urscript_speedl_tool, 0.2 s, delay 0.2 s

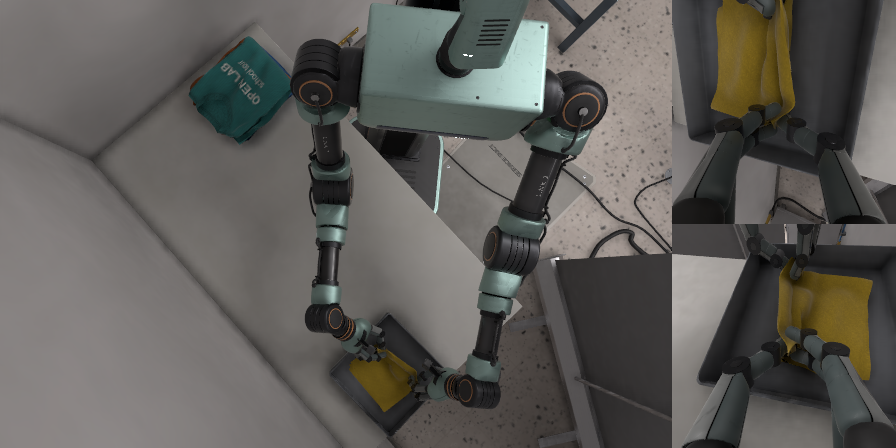R 123 1282 -196, 62 67 -40, -56 3 -83, 0, tips 0 -1 145, 12 9 150, -12 14 143. L 223 1282 -275, -40 92 -8, 67 34 66, 0, tips 0 0 145, 12 -11 149, -12 -14 143. Base. Camera 1322, 0 99 10, 100 0 0

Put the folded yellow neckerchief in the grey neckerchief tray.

speedl(in_tool([0.000, 0.000, 0.000, 0.00, 0.00, 0.00]), a=5) # right
rq_move(202) # right
set_thumb([0.000, -0.030, -0.001]) # right
set_index([0.000, 0.020, -0.007]) # right
set_middle([0.000, 0.000, 0.000]) # right
speedl(in_tool([0.000, 0.000, 0.000, 0.00, 0.00, 0.00]), a=5) # left
rq_move(202) # left
set_thumb([0.000, 0.035, -0.006]) # left
set_index([0.000, -0.022, -0.006]) # left
set_middle([0.000, -0.005, 0.003]) # left
set_base([0.000, 0.000, 0.00])
